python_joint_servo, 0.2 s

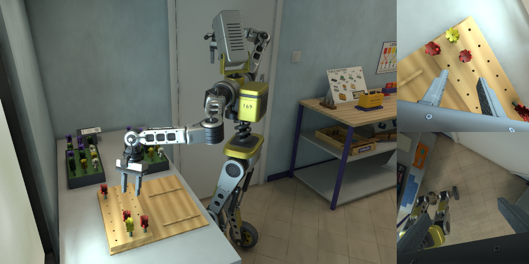R joints 10 129 17 104 -45 104 -158, 297 -358 475, 0 0 -100, 0 -100 0, 110. L joints 98 116 -101 91 72 -81 72, 182 691 170, -3 25 -97, 100 9 0, 48. Torso joints 458. Base. Camera -467 1410 839, 41 -81 -41, -89 -45 0
right.servo_j([0.173, 2.243, 0.305, 1.817, -0.779, 1.807, -2.750])
right.gripper.move(0.110)
left.servo_j([1.706, 2.033, -1.761, 1.583, 1.265, -1.420, 1.249])
left.gripper.move(0.048)
torso.move(0.458)
base.move(0.000, 0.000, 0.000)

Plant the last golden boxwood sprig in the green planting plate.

right.servo_j([0.173, 2.242, 0.304, 1.819, -0.781, 1.805, -2.749])
left.servo_j([1.707, 2.038, -1.772, 1.419, 1.288, -1.358, 1.090])
